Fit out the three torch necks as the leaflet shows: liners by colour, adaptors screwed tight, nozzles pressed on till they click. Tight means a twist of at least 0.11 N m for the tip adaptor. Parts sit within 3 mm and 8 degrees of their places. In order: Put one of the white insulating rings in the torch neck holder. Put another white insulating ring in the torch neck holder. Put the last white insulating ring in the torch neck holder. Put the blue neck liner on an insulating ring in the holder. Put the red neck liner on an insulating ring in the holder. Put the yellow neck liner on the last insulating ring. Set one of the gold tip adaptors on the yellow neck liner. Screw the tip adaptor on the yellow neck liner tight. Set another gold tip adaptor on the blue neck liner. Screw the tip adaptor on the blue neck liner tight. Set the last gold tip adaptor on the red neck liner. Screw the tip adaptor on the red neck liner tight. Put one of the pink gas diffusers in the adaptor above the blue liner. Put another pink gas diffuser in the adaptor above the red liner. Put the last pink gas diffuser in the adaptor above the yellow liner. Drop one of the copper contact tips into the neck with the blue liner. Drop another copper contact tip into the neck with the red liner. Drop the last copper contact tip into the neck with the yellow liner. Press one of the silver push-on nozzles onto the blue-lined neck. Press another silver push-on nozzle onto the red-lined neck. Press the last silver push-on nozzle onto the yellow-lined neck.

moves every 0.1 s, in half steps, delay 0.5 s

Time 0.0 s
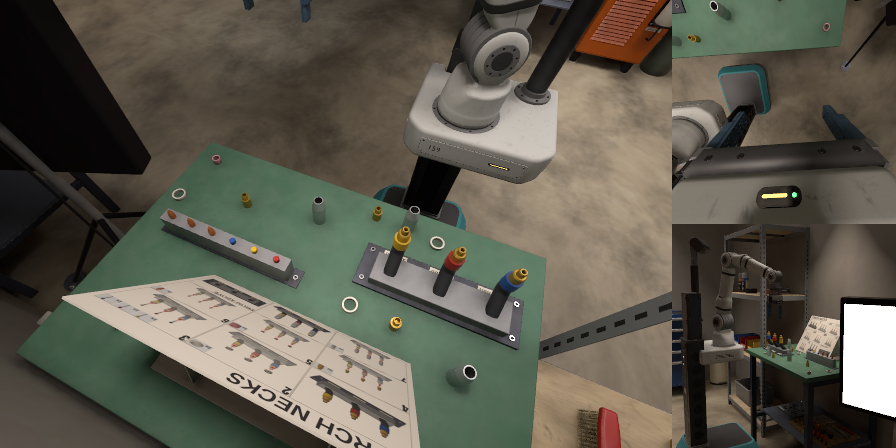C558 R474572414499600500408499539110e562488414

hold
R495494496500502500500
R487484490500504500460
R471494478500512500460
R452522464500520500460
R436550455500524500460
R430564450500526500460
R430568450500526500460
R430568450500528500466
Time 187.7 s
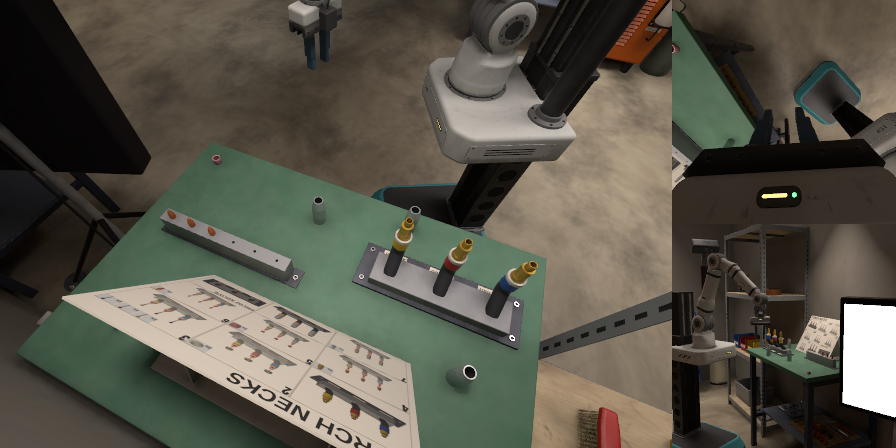C558 R488603426500600500568500574032e561491439

B551497563
B552499563
B552501563
B551503560
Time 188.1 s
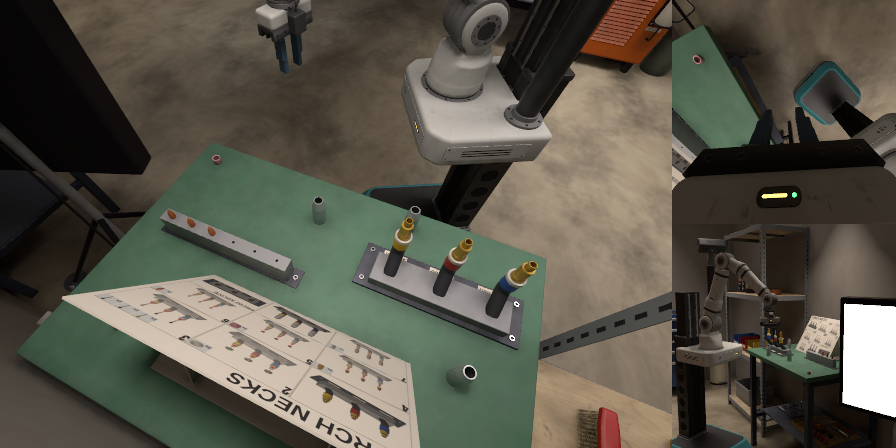C558 R471603421500600500565500576032e544491436

B549504555
B546505548
B541506542
B536507536
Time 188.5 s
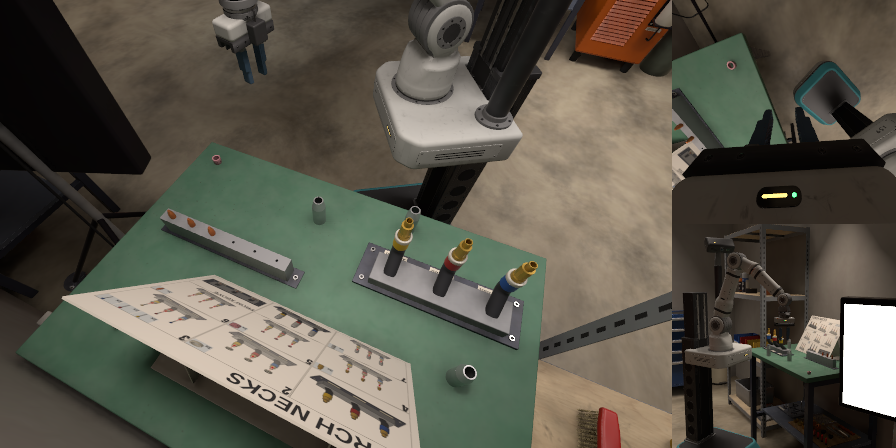C558 R453603410500600500558500581032e524491431

B530508526
B524508516
R500500503 B518509505
B511510497
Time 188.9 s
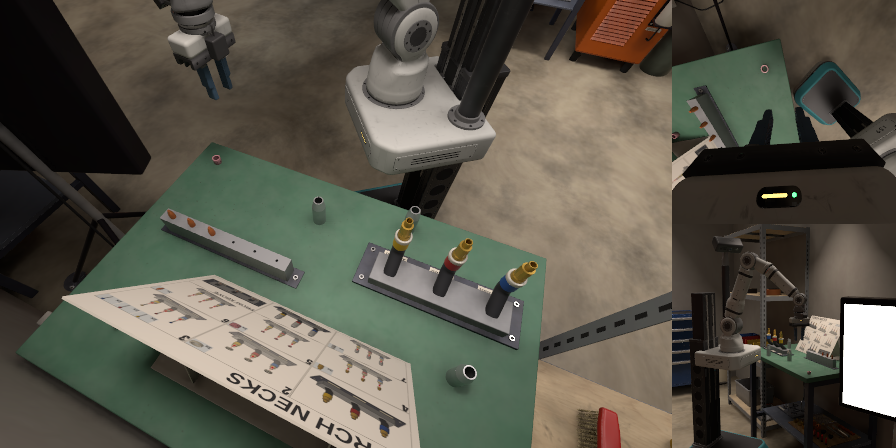C558 R437604396500600500550500586032e506491423

hold
hold
hold
hold
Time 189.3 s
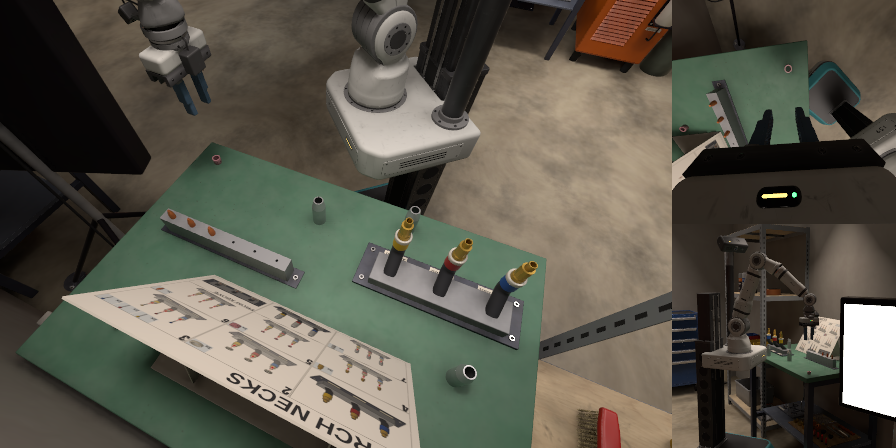C558 R430604386500600500544500590032e497491418

R499488502500498500500 B500500500
R499478502500494500503
R498492506500484500500
R494522511500476500500
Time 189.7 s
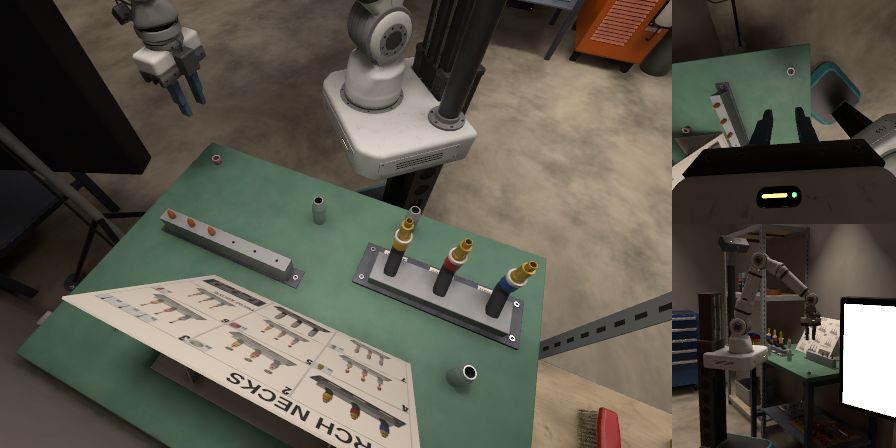C558 R429604387500600500545500589032e496491418

R490550513500468500500
R490562513500464500500
R494568515500464500500
R491568516500464500500
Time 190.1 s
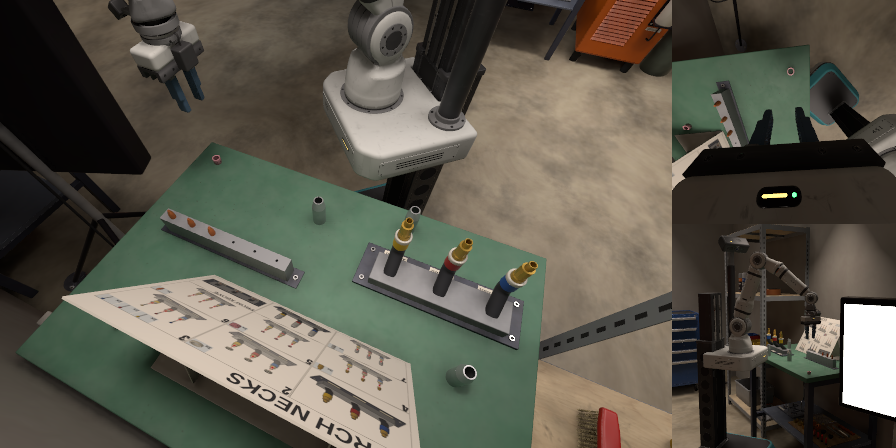C558 R429601387500600500540500592035e497491419

R491566516500464500500
R492566514500464500500
R492566514500464500500
R492568514499464502500
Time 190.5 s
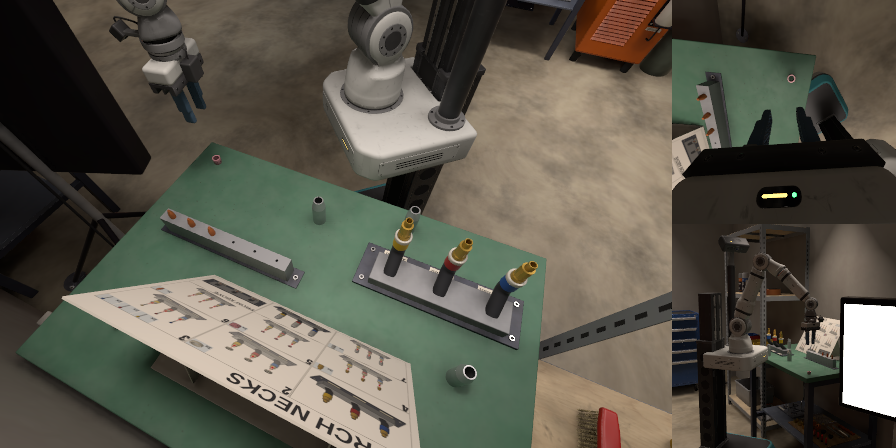C558 R427613390500600500517500599035e490493417

R492570514499464502500
R494568515500466500500
R494556511500476500500
R498540506500486500500
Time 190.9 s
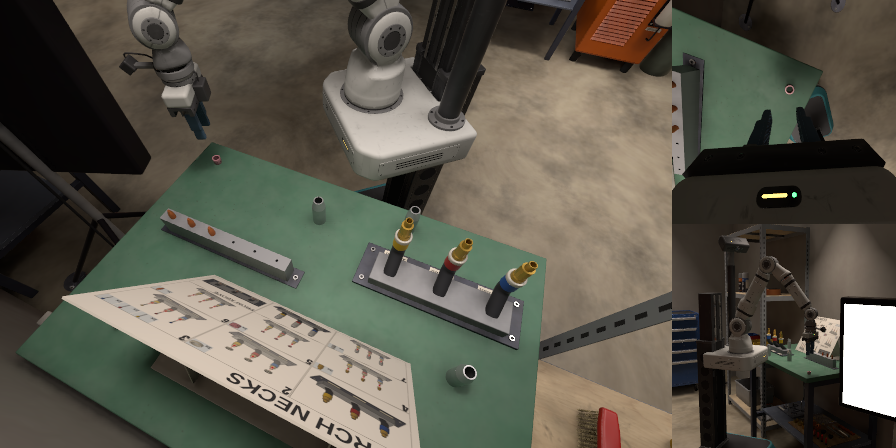C558 R425627393500600500491500600035e480498414

R500520503
R500506500
hold
hold
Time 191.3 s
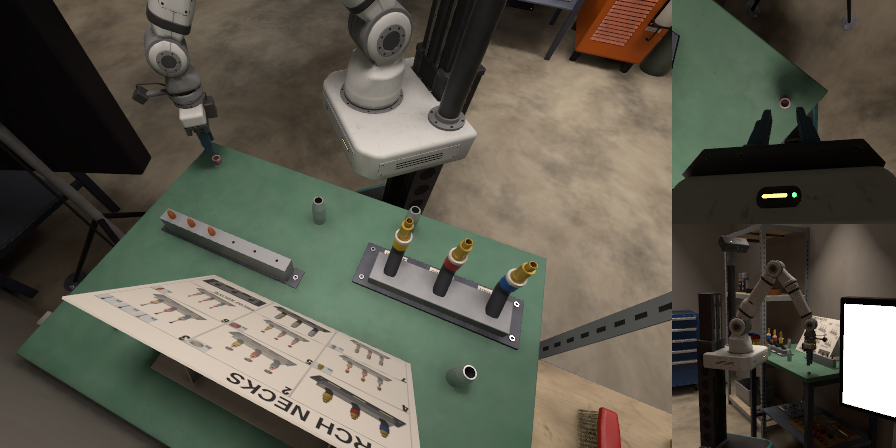C558 R424640396500600500469500595035e470504412

hold
hold
hold
R503510500
R503520500
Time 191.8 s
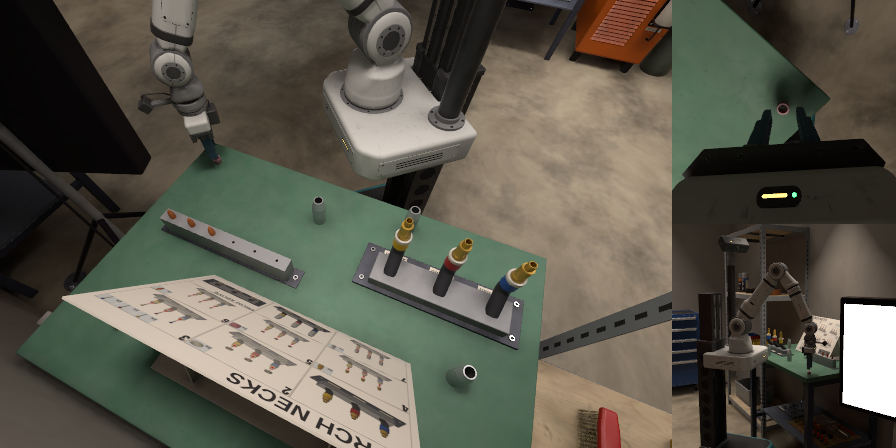C558 R423643396500600500467500594035e468506412

R503530500
R501534498
R501530498
R500522500
hold
R502504501
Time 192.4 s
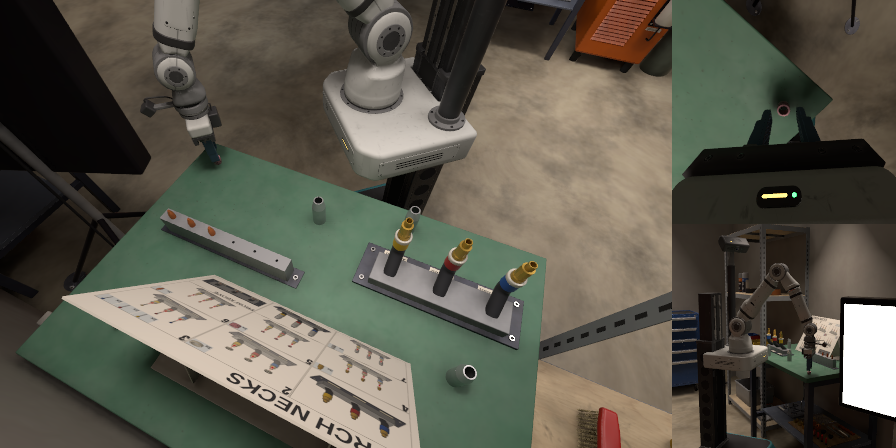C558 R424646396500600500467500594035e466508411

hold
R500500500500500500465
hold
hold
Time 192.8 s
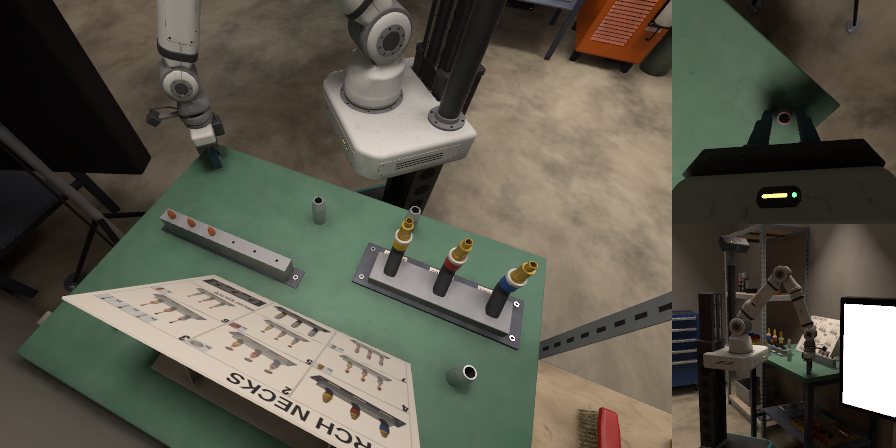C558 R424651396500600500467500594035e463510409

hold
hold
hold
hold
